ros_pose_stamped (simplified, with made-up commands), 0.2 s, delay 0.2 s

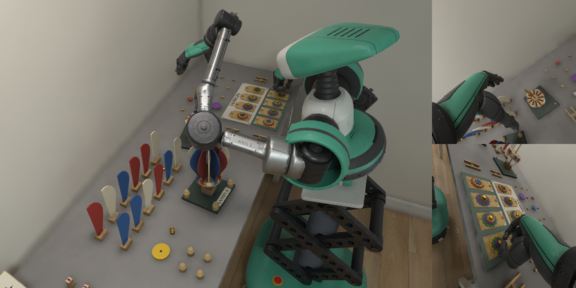R 290 -474 32, 0 0 -100, 73 69 0, 0, tips 17 37 106, 19 55 107, 7 44 66, -10 41 59, -21 40 54. L 499 -16 343, 0 0 -100, -100 0 0, 96, tips 15 12 123, 21 -106 124, 4 -106 125, -13 -107 122, -28 -104 102. Base. Camera 59 935 975, 27 -69 -68, -93 -37 0
right_pose: {position: {x: 0.2899, y: -0.4742, z: 0.0323}, orientation: {x: -0.395, y: -0.919, z: -0.002, w: 0.001}}
right_gripper: {position: 0.0000}
right_thumb: {thumb_x: 0.0175, thumb_y: 0.0373, thumb_z: 0.1057}
right_index: {index_x: 0.0188, index_y: 0.0549, index_z: 0.1071}
right_middle: {middle_x: 0.0069, middle_y: 0.0444, middle_z: 0.0661}
right_ring: {ring_x: -0.0098, ring_y: 0.0410, ring_z: 0.0593}
right_little: {little_x: -0.0214, little_y: 0.0398, little_z: 0.0540}
left_pose: {position: {x: 0.4992, y: -0.0164, z: 0.3435}, orientation: {x: 0.708, y: -0.706, z: -0.001, w: 0.000}}
left_gripper: {position: 0.0960}
left_thumb: {thumb_x: 0.0151, thumb_y: 0.0120, thumb_z: 0.1231}
left_index: {index_x: 0.0211, index_y: -0.1057, index_z: 0.1242}
left_middle: {middle_x: 0.0040, middle_y: -0.1062, middle_z: 0.1253}
left_ring: {ring_x: -0.0125, ring_y: -0.1069, ring_z: 0.1216}
left_little: {little_x: -0.0281, little_y: -0.1044, little_z: 0.1022}
base: {forward: 0.0000, left: 0.0000, turn_left: 0.000}

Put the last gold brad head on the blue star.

right_pose: {position: {x: 0.2908, y: -0.4740, z: 0.0734}, orientation: {x: -0.395, y: -0.919, z: -0.001, w: 0.001}}
right_gripper: {position: 0.0100}
right_thumb: {thumb_x: 0.0171, thumb_y: 0.0295, thumb_z: 0.1066}
right_index: {index_x: 0.0172, index_y: 0.0642, index_z: 0.1075}
right_middle: {middle_x: 0.0060, middle_y: 0.0434, middle_z: 0.0737}
right_ring: {ring_x: -0.0097, ring_y: 0.0400, ring_z: 0.0659}
right_little: {little_x: -0.0209, little_y: 0.0394, little_z: 0.0589}
left_pose: {position: {x: 0.4995, y: -0.0157, z: 0.3430}, orientation: {x: 0.708, y: -0.706, z: -0.001, w: 0.000}}
base: {forward: 0.0001, left: 0.0002, turn_left: 0.000}
